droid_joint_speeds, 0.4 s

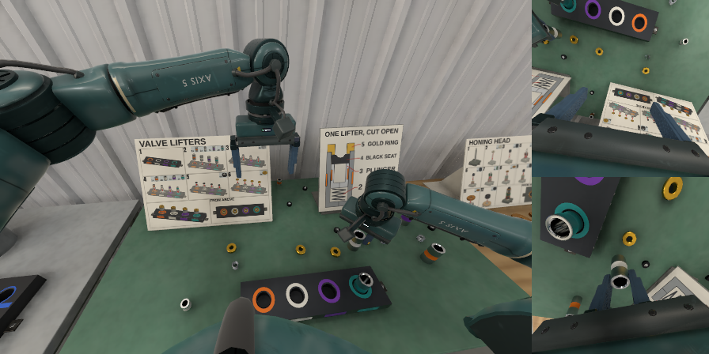R joints 44 64 -51 132 -120 103 -74, 364 -296 90, 17 -19 -97, 76 65 0, 29. L joints 107 4 -88 77 -74 97 -106, 446 -49 273, 0 0 -100, 0 100 0, 110. Torso joints 421. Base. Head -7 38. Camera 115 -11 512, 78 -10 -62, -12 -99 0

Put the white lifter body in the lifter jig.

[0.61, -0.56, -0.75, 0.34, 0.15, 0.33, 1.00, 1.00, 0.00, 0.00, 0.00, 0.00, 0.00, 0.00, 0.00, 0.00, 0.001, 0.000, 0.000, 0.000, 0.00, 0.00]
